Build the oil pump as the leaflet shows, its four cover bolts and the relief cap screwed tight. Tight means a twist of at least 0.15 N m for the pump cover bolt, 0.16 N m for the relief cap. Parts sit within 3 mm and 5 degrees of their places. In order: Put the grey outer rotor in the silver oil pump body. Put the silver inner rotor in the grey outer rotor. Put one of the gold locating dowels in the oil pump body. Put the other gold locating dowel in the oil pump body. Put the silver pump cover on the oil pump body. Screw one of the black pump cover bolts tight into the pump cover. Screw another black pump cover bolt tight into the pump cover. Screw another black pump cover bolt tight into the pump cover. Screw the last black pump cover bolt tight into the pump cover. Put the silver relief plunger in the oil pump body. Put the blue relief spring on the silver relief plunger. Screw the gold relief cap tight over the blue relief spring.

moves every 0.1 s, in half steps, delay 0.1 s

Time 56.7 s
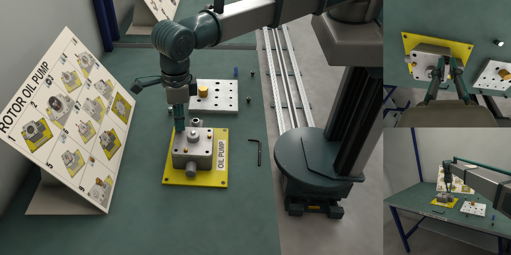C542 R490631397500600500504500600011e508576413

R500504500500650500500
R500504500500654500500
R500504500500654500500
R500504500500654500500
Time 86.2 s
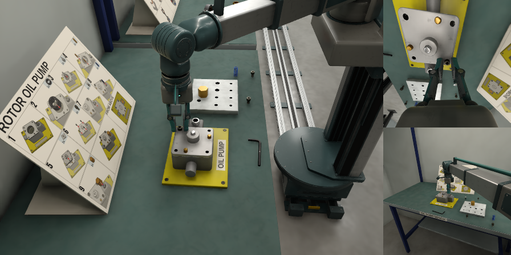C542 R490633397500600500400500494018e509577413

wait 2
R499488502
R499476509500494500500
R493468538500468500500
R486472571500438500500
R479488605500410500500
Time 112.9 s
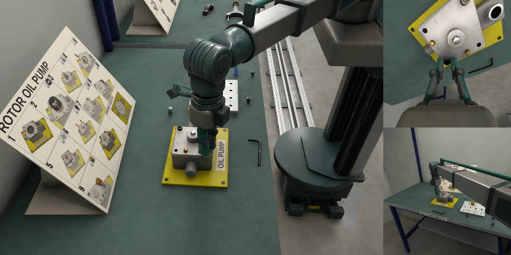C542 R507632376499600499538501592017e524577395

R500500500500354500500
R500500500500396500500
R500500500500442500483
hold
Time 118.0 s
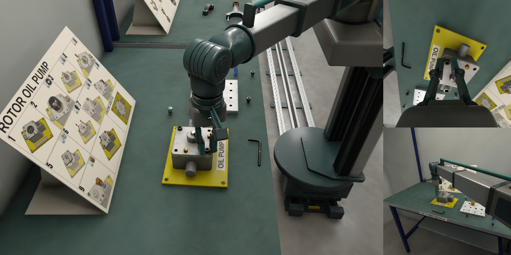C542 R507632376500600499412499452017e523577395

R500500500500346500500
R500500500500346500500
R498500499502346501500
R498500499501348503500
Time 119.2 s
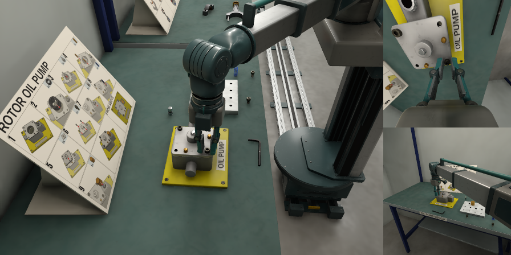C542 R507632376500600499600500498017e523577395

R500500500501348503500
R500500500501348503500
R500500500501348503500
R500500500502346501500
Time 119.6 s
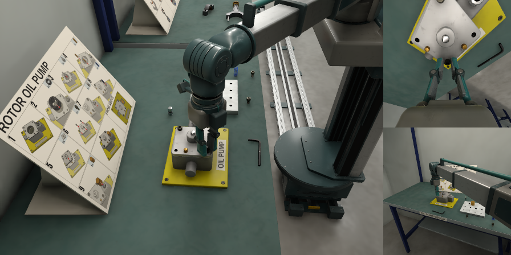C542 R507632376500600499566501575017e523577395

R500500500502346501500
R500500500502346501500
R500500500499372502500
R500500500499420502500
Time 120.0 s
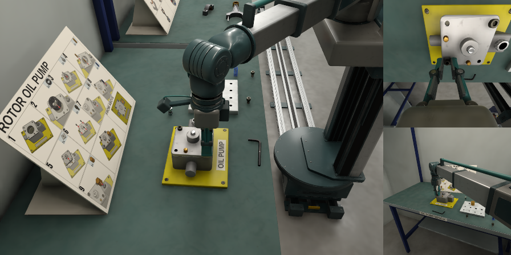C542 R507632376500600499487501599017e523577395

R500500500500464500483
hold
hold
hold
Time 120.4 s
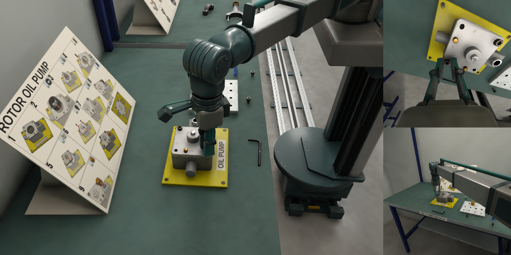C542 R507632376500600499471501596011e523577395

hold
hold
hold
hold
R500500500500548500500
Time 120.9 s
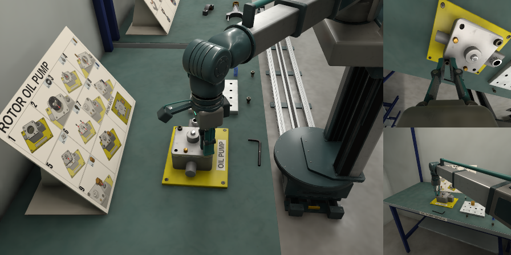C542 R507632376500600499471501596011e523577395

R500500500498598499500
R500500500498638499500
R500500500498650499500
R501500498500652500500
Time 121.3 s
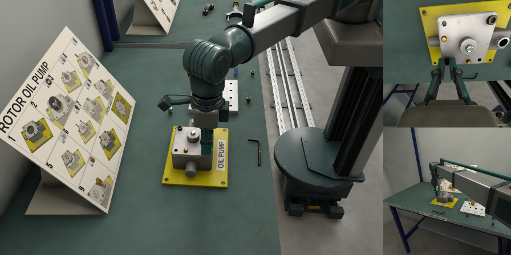C542 R507632376500600499534501594011e523577395

R501500498501652498500
R501500498499654497500
R501500498499654497500
R501500498498654499500
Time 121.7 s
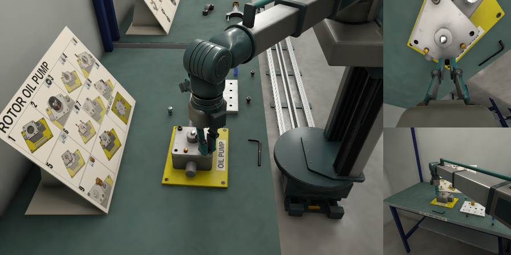C542 R507632376500600499594501535011e523577395

R501500498498654499500
R499500497498654499500
R498500499498654499500
R498500499499654497500
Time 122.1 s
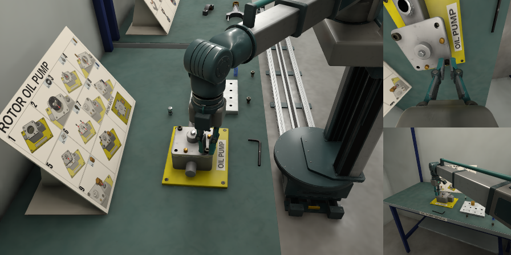C542 R507633376499600499587500450011e524577395

R498500499499654497500
R498500499498654499500
R498500499498654499500
R498500499498654499500
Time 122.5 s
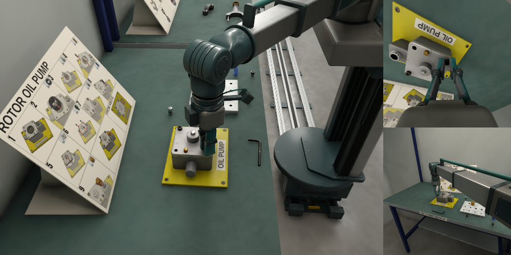C542 R507633376500600500518500402011e523577395

R498500499498654499500
R498500499498654499500
R498500499498654499500
R498500499498654499500
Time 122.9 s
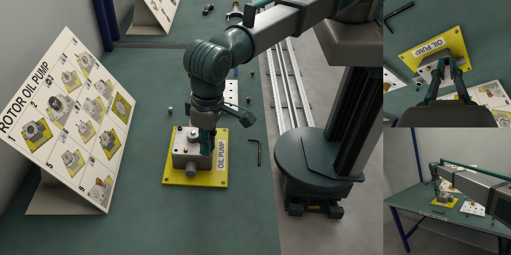C542 R507633376500600499436499423011e523577395

R500500500498646499500
R500500500500606500500
R500500500500560500500
hold
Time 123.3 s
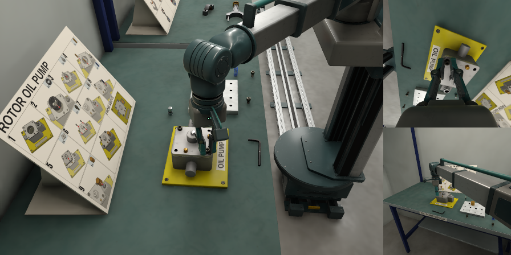C542 R507633376499600499402499479012e524577395

hold
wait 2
R500500500500500500510
R500500500500500500506
hold
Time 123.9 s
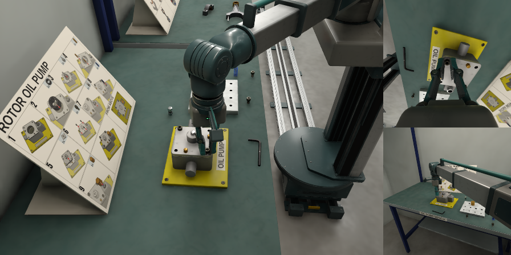C542 R507633376499600499402499482012e524577395

hold
hold
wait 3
R501488503501500498500
R504474509503494499500
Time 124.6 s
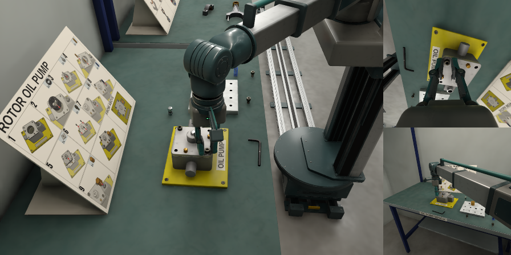C542 R507633376499600499402499482018e524577395

R518466535503474499500
R535470565500450500500
R554486595500428500500
R562504612500416500510
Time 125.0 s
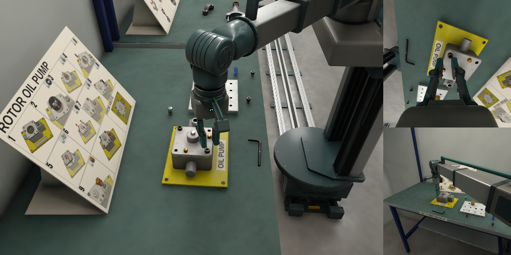C542 R510628382500600500406500466018e528573403

R565518619500410500500
R564524620500408500500
R564524620500408500500
R566524620503408499500
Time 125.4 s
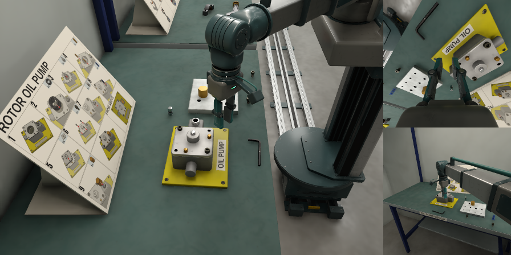C542 R520630402500600499435499424028e539576422

R566524620503408499500
R566526620503408499500
R564526620500408500500
R565526619500410500500
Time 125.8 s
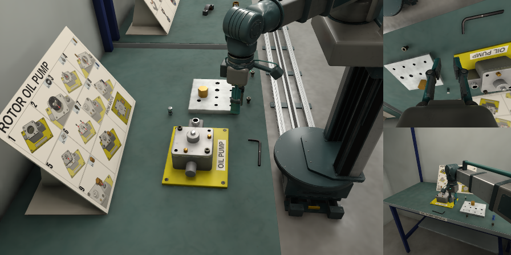C542 R531634422500600500482500402028e551580441

R563528613500412500500
R557530604500420500500
R543532579500440500500
R527530550501462498500
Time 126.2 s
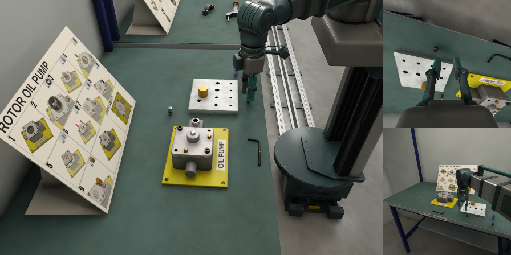C542 R541639440500600499530499405028e561584458

R511520524503480499500
R505510508
hold
R502500501500500500500
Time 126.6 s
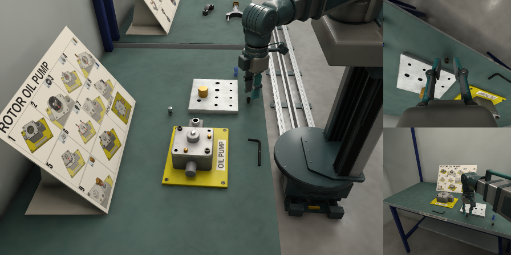C542 R544642445500600500542500409028e562586461

R500500500
hold
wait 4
R500502500500512500500
R499504497500526500500
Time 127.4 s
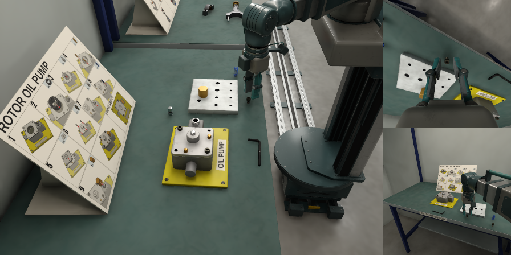C542 R544642445500600500541500409028e562586461

R499506497500548500500
R498510496500564500500
R499514497500560500500
R499518497500542500500
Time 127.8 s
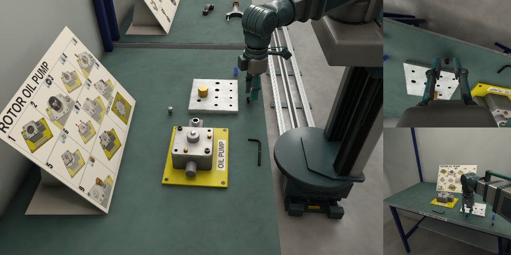C542 R543644444500600500511500401028e562588460

R499516497500522500500
R500512500
hold
R500502500500500500472
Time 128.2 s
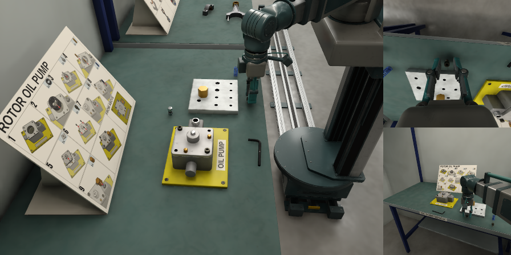C542 R543646444500600500502500400028e562589460

hold
hold
hold
hold
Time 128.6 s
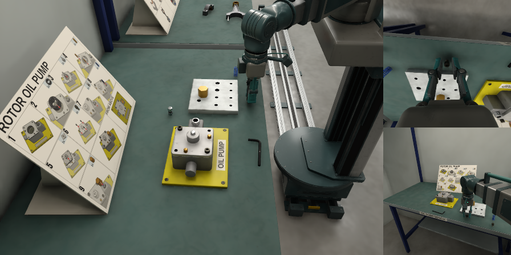C542 R543646444500600500502500400011e562589460

hold
hold
hold
R500488500500498500500
R496474495500492500500
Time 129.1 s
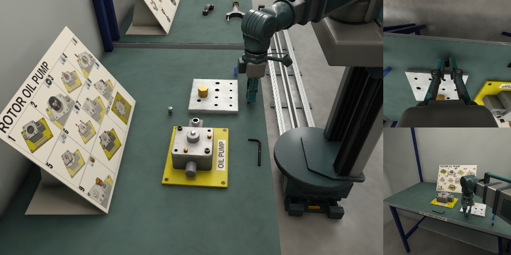C542 R543646444500600500502500400011e562589460

R482456477500464500500
R465448454500432500500
R450450433500400500500
R440456422500382500500
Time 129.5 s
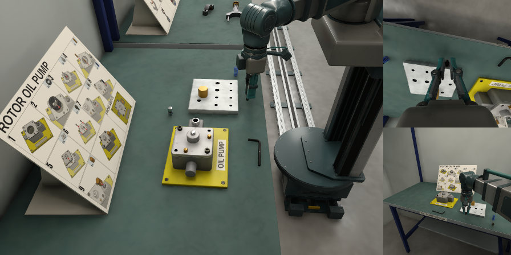C542 R540639440500600500525500403011e558583455

R436466417500372500500
R436470415500368500500
R436474415499368502500
R437474413499368502500
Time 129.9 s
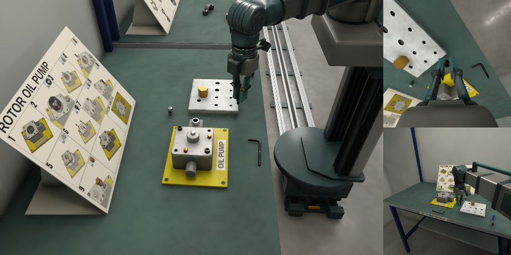C542 R530633426500600500583500444011e547578441

R436476415499368502500
R436476415500368500500
R436476415500368500500
R437476416500368500500
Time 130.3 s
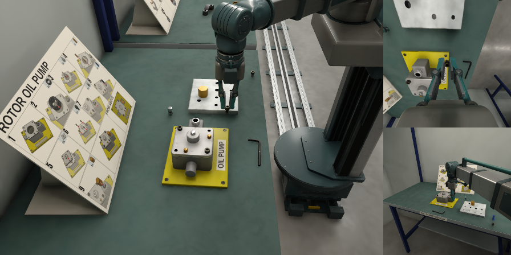C542 R519629412500600500599500515011e536574427

R440482419500376500500
R446488428500388500500
R460500447500416500500
R475510465499446502500
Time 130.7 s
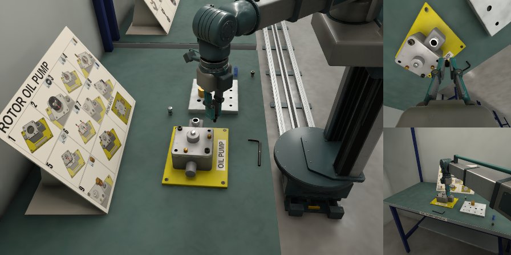C542 R509626399500600501566499575011e526572415

R489512484499472502500
R494508494
hold
hold
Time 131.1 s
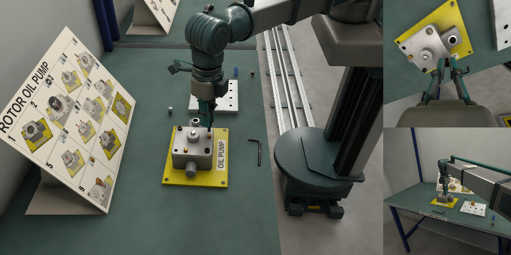C542 R507628396500600500552500585011e525573413

R500500500
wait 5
R500502500
R502504501
hold
R502506501
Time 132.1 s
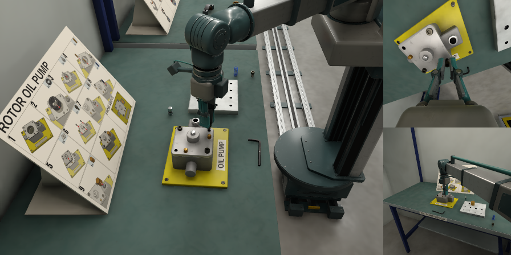C542 R507628396500600500552500585011e525574413

R500510500
R500514500
R500516500
R500516500
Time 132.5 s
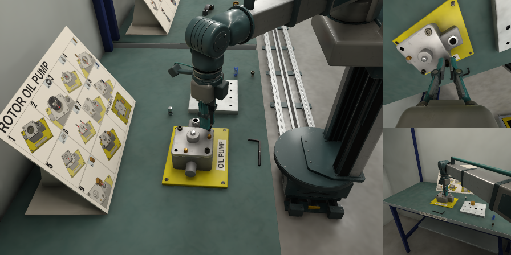C542 R507630396500600500552500585011e525576413

R500512500
hold
hold
R502504501500546500500
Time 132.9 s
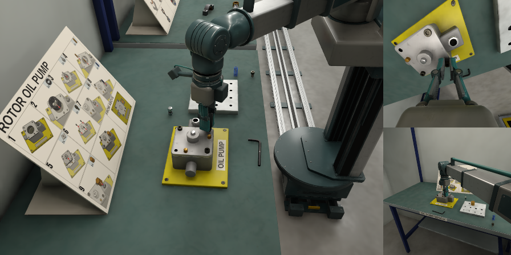C542 R507631396499600500552500585011e525576413

R503504502500592500500
R505504503500632500500
R507504504498644499500
R506504502498648499500
